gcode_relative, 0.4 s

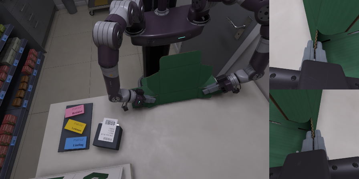R 444 -154 928, 2 83 -55, 85 28 44, 6. L 439 149 925, 1 -83 -55, -85 28 -44, 7. Base. Camera 752 -236 1605, -50 -1 -87, 13 99 -9

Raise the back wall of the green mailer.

T1 G91 G1 X11.5 Y-1.5 Z-3.7 A3.8 B21.1 C-25.6 S0.0
T2 G91 G1 X14.3 Y0.5 Z-2.7 A-3.6 B21.1 C25.7 S0.0
